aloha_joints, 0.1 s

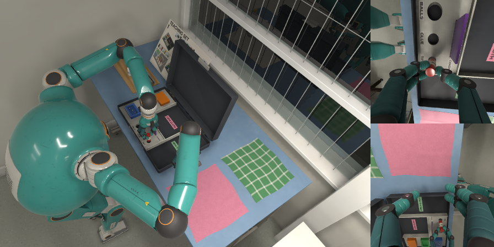R joints 105 103 -63 127 110 -92 -129, 385 -319 176, 1 0 -100, -100 0 -1, 50, tips 0 -34 145, 12 33 147, -12 33 147. L joints 124 34 -86 111 -79 77 101, 355 -50 77, -5 -1 -100, 100 -1 -5, 10, tips 0 14 145, 12 -13 146, -12 -14 146. Torso joints 396. Base. Camera 42 -706 1129, 38 47 -80, 83 -55 7
[2.172, 0.601, -1.494, 1.944, -1.374, 1.338, 1.764, 0.08, 0.000, 0.014, 0.145, 0.012, -0.013, 0.146, -0.012, -0.014, 0.146, 1.830, 1.794, -1.096, 2.209, 1.928, -1.613, -2.250, 0.40, 0.000, -0.034, 0.145, 0.012, 0.033, 0.147, -0.012, 0.033, 0.147, 0.396, 0.000, 0.000, 0.000]

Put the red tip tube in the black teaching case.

[2.161, 0.602, -1.499, 1.942, -1.376, 1.334, 1.757, 0.00, 0.000, 0.006, 0.142, 0.012, -0.007, 0.144, -0.012, -0.008, 0.144, 1.830, 1.793, -1.096, 2.209, 1.928, -1.614, -2.249, 0.40, 0.000, -0.035, 0.145, 0.012, 0.033, 0.147, -0.012, 0.033, 0.147, 0.396, 0.000, 0.000, 0.000]
